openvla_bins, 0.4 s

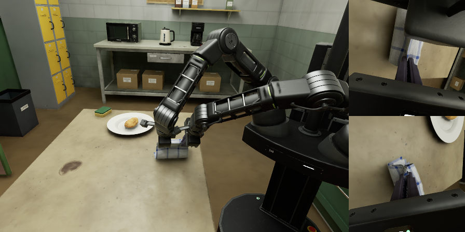R -50 124 945, -9 47 88, -5 -88 47, 6. L 44 122 955, -22 47 85, -5 -88 47, 3. Camera 618, 4 -89 -44

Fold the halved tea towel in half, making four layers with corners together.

131 178 102 143 129 129 11 131 177 102 143 128 129 0
